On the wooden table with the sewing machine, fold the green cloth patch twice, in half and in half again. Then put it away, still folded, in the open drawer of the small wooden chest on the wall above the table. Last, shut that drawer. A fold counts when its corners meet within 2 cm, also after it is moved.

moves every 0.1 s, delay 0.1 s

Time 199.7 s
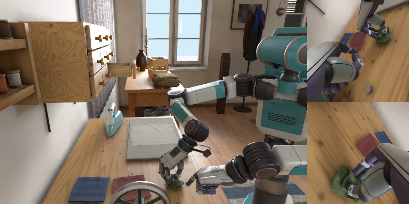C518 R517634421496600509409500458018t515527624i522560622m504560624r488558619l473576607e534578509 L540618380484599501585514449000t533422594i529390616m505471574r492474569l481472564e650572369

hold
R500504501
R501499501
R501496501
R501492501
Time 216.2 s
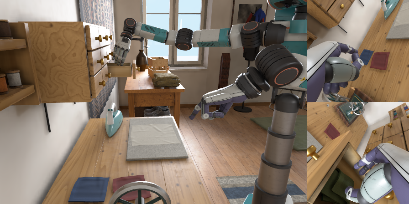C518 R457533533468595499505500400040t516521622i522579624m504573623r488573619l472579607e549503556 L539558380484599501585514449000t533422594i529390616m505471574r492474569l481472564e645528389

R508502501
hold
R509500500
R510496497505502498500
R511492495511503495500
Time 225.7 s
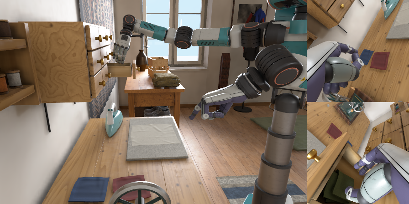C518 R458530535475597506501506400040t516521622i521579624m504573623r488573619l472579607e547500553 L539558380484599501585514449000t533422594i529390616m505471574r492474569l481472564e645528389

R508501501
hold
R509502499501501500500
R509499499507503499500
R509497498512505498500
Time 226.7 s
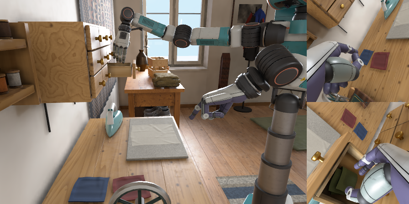C518 R460527535485591539492538408040t516521622i521579624m504573623r488573619l472579607e544498546 L539558380484599501585514449000t533422594i529390616m505471574r492474569l481472564e645528389

hold
hold
hold
R506501500t500494500i500503500
Ri500490500
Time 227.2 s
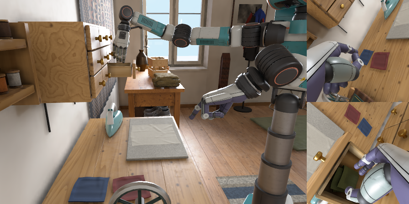C518 R460527535486590542491541409041t516520622i521580624m504573623r488573619l472579607e544498545 L539558380484599501585514449000t533422594i529390616m505471574r492474569l481472564e645528389

Ri501486500
Ri501486500
Ri500487498
Ri499487498
Ri499488497
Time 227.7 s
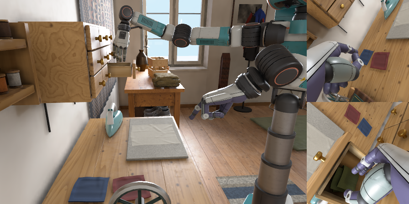C518 R460527535486590542491541409037t516515622i522562623m504573623r488573619l472579607e544498545 L539558380484599501585514449000t533422594i529390616m505471574r492474569l481472564e645528389

hold
hold
R507504501492501503500
R507507503485502506500
R507507507483503507500
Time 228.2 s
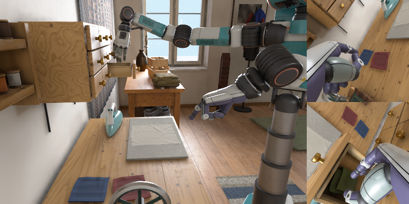C518 R460528535483593532489531405032t516515622i521552620m504573623r488573619l472579607e546500551 L539558380484599501585514449000t533422594i529390616m505471574r492474569l481472564e645528389

R507507507483503507500
R507507506483502507500
R507507505484502506500
R507511505490502504500
R506516505496501502500
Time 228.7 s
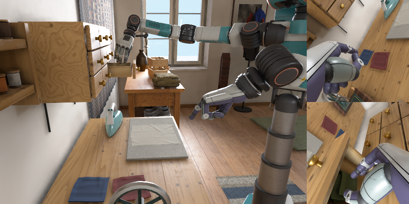C518 R461533537475596508483503401032t516515622i521552620m504573623r488573619l472579607e556494567 L539558380484599501585514449000t533422594i529390616m505471574r492474569l481472564e645528389

R503516503
R501513501
R503508500
hold
R507500501
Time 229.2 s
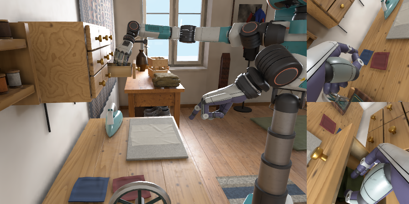C518 R459538537474596506483502401032t516515622i521552620m504573623r488573619l472579607e555496566 L539558380484599501585514449000t533422594i529390616m505471574r492474569l481472564e645528389

hold
hold
R506502501
R506505501
R506506501
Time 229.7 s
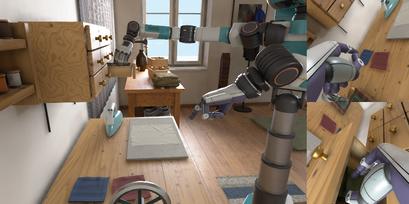C518 R459539538474596506483502401032t516515622i521552620m504573623r488573619l472579607e555496565 L539558380484599501585514449000t533422594i529390616m505471574r492474569l481472564e645528389

R506506501
hold
hold
hold
hold
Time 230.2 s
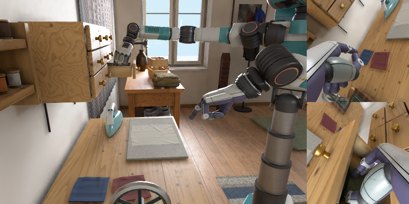C518 R458541538474596506483502401032t516515622i521552620m504573623r488573619l472579607e555497565 L539558380484599501585514449000t533422594i529390616m505471574r492474569l481472564e645528389

hold
R508500501
hold
hold
hold
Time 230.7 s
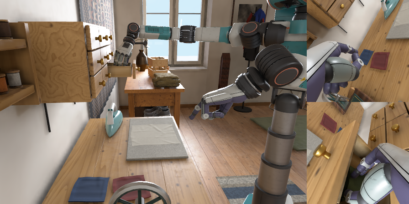C518 R459541538474596507483502401032t516515622i521552620m504573623r488573619l472579607e555496566 L539558380484599501585514449000t533422594i529390616m505471574r492474569l481472564e645528389

Rt501508500
hold
hold
hold
hold
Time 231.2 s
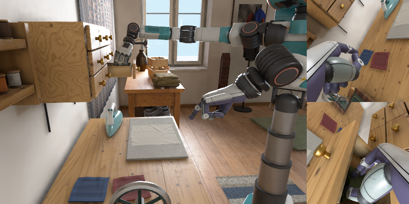C518 R459541538474596506483502401025t517523622i521552620m504573623r488573619l472579607e555496566 L539558380484599501585514449000t533422594i529390616m505471574r492474569l481472564e645528389

hold
hold
hold
hold
Rt501507500
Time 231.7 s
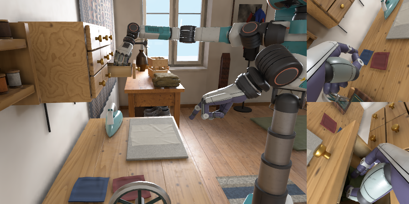C518 R459541538474596506483502401025t517523622i521552620m504573623r488573619l472579607e555496566 L539558380484599501585514449000t533422594i529390616m505471574r492474569l481472564e645528389

hold
hold
Rt500502500
hold
hold
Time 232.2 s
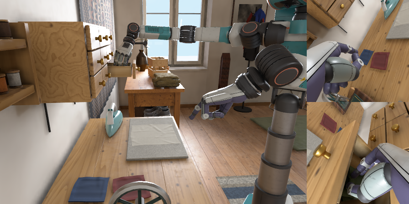C518 R459541538474596506483502401018t518529622i521552620m504573623r488573619l472579607e555496566 L539558380484599501585514449000t533422594i529390616m505471574r492474569l481472564e645528389

hold
hold
hold
Rt498486500
hold
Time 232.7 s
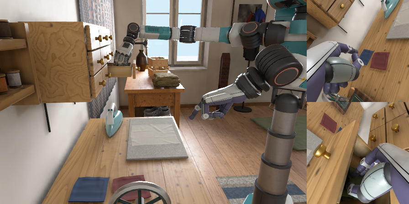C518 R459541538474596506483502401021t518527623i521552620m504573623r488573619l472579607e555496566 L539558380484599501585514449000t533422594i529390616m505471574r492474569l481472564e645528389

hold
hold
hold
hold
hold
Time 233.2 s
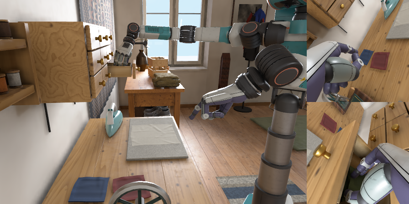C518 R459541538474596506483502401032t516515622i521552620m504573623r488573619l472579607e555496566 L539558380484599501585514449000t533422594i529390616m505471574r492474569l481472564e645528389

hold
hold
R507496501
R507493501
R507492500
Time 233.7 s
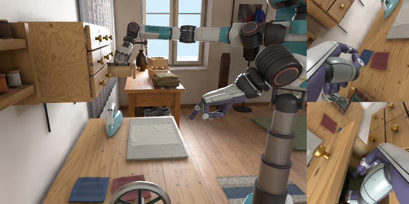C518 R459539538474596506483502401032t516515622i521552620m504573623r488573619l472579607e555496566 L539558380484599501585514449000t533422594i529390616m505471574r492474569l481472564e645528389

R507491500
R506490499501496500500
R507489498502492500500e481516472
R507489495503489499500e479509464
R508487494503489499500e476504458
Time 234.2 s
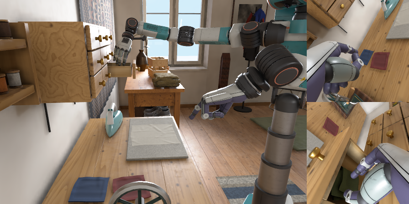C518 R458533537475597506494505400032t516515622i521552620m504573623r488573619l472579607e551499559 L539558380484599501585514449000t533422594i529390616m505471574r492474569l481472564e645528389

R509490493502493499500e481500467
hold
R508501501
R508501501500500501500
hold
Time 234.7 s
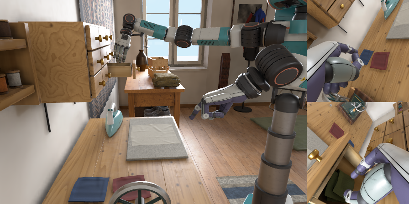C518 R459530536476597506500507400032t516515622i521552620m504573623r488573619l472579607e548499554 L539558380484599501585514449000t533422594i529390616m505471574r492474569l481472564e645528389

R508501499501501500500
R508499499506503499500
R508497498512504498500
R509496496515505497500
R509496496515506497500
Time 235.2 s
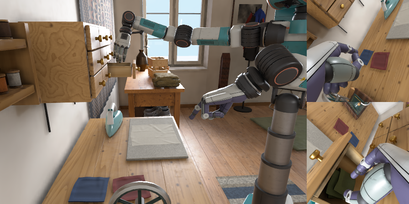C518 R459529536480595522496522403032t516515622i521552620m504573623r488573619l472579607e546498551 L539558380484599501585514449000t533422594i529390616m505471574r492474569l481472564e645528389

R508495497515506497500
R507496498514505498500
R507498498508503499500
hold
R506501500500500500500
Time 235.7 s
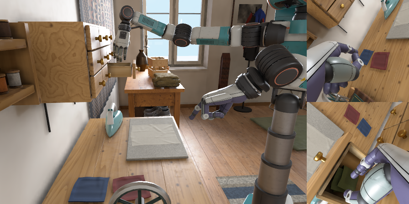C518 R460527535486590541491540409032t516515622i521552620m504573623r488573619l472579607e545497547 L539558380484599501585514449000t533422594i529390616m505471574r492474569l481472564e645528389

R505501500
R505501499
hold
R506503500499500501500
R504510502494501505500
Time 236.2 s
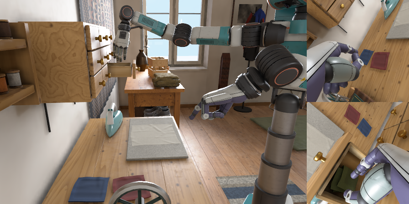C518 R460527535486590541491540409032t516515622i521552620m504573623r488573619l472579607e544497547 L539558380484599501585514449000t533422594i529390616m505471574r492474569l481472564e645528389

R502518503488501508500
R502520505486501510500
R502518504486502509500
R502514502490501506500
R503512501
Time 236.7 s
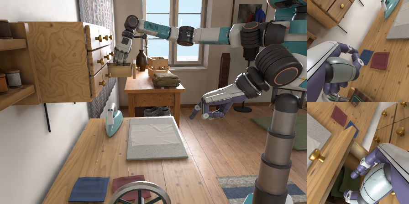C518 R459536536474594522486519403032t516515622i521552620m504573623r488573619l472579607e553498562 L539558380484599501585514449000t533422594i529390616m505471574r492474569l481472564e645528389

R504512500499501502500
R504510501
R505505502
R505502502
R505501503
